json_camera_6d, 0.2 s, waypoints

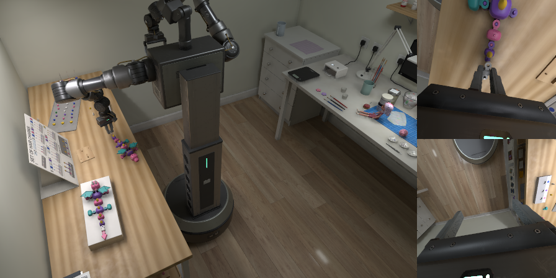R -328 -544 1892, 0 73 68, -89 31 -33, 110. L -625 -51 1907, 0 74 67, -75 45 -49, 16. Base. Camera 1299, 0 -73 -68
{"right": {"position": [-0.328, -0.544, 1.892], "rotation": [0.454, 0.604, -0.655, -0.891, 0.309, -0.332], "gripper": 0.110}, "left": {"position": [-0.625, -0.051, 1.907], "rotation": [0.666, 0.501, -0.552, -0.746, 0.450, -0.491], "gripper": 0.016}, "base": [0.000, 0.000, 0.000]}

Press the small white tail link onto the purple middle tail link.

{"right": {"position": [-0.328, -0.544, 1.892], "rotation": [0.454, 0.604, -0.656, -0.891, 0.309, -0.332], "gripper": 0.110}, "left": {"position": [-0.624, -0.039, 1.918], "rotation": [0.658, 0.506, -0.557, -0.753, 0.446, -0.485], "gripper": 0.000}, "base": [0.000, 0.000, 0.000]}
